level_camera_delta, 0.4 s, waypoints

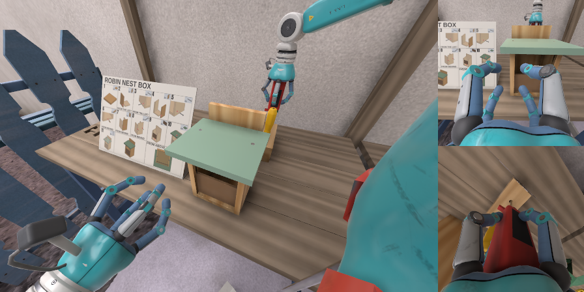R 214 206 544, 0 100 -1, 89 0 -46, 35, tips 0 -25 122, 26 0 122, 0 24 122, -23 0 122. L -121 232 155, 39 0 92, 65 -71 -27, 46, tips 0 30 123, 30 0 123, 0 -29 123, -29 0 123. Base. Head -42 38. Camera 1250, 0 62 79, 100 0 0

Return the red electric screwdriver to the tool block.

R499526499500500500485t500538470i451500451m500452451r547500451 L500500500500500500501t500500500i500500500m500499500r499500500 B500500500
